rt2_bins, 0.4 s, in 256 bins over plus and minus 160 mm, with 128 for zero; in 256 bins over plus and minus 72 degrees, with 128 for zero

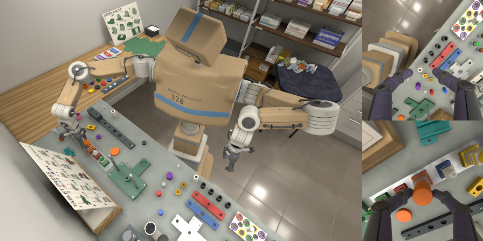R 348 -561 93, 0 0 -100, -78 -63 0, 35, tips 0 -26 146, 0 25 147. L 286 244 301, 1 0 -100, 93 36 1, 37, tips 0 27 146, 0 -27 147. Base. Camera 697 133 1081, -58 -17 -80, -33 94 4

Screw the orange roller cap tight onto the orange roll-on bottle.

0 128 127 128 128 128 85 223 128 142 123 128 108 120 128 128 128 128 128 128 179 128 128 128 128 128 128 128 128 128
